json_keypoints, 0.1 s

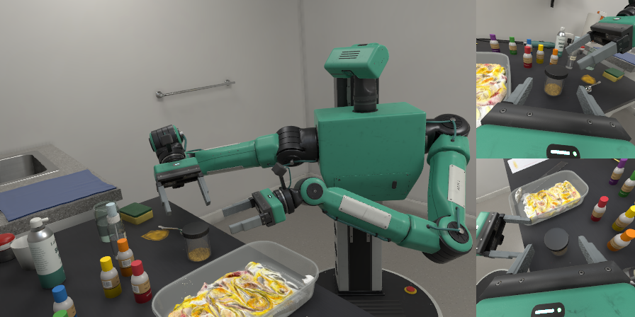R 495 -508 123, 67 38 -64, 49 -87 0, 88. L 503 -404 83, 32 -93 -17, -95 -33 -1, 88. Camera 1289 -248 480, -94 -15 -29, -12 99 -10
{"right": {"points": [414.1, -554.0, 199.8, 468.0, -461.4, 123.3, 521.3, -555.3, 123.5]}, "left": {"points": [464.5, -292.7, 102.9, 452.2, -422.1, 82.2, 554.3, -386.9, 83.3]}}

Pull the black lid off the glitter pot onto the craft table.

{"right": {"points": [413.8, -554.2, 198.8, 467.5, -461.6, 122.3, 520.9, -555.4, 122.5]}, "left": {"points": [464.9, -293.0, 95.7, 452.7, -422.4, 75.0, 554.8, -387.1, 76.2]}}
